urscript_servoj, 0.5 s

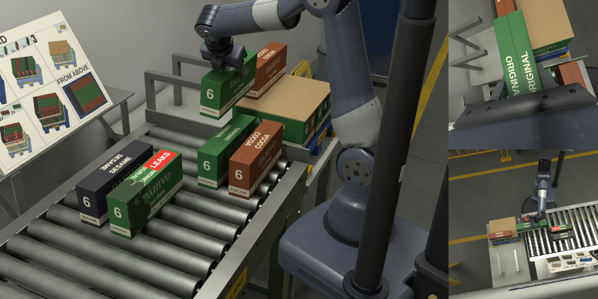R joints -6 27 82 -39 63 93, 563 -73 1112, 26 -54 -80, -93 -35 -7, 58. Torso joints 531. Base. Camera -423 886 1699, 62 -59 -52, -69 -73 0
servoj([-0.1056, 0.4634, 1.4277, -0.6850, 1.1078, 1.6147])
rq_move(121)
set_torso([0.531])
set_base([0.000, 0.000, 0.0000])

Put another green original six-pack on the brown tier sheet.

servoj([0.1424, 0.3556, 1.5931, -0.6752, 0.8949, 1.4703])
rq_move(144)
set_base([0.000, 0.000, 0.0001])
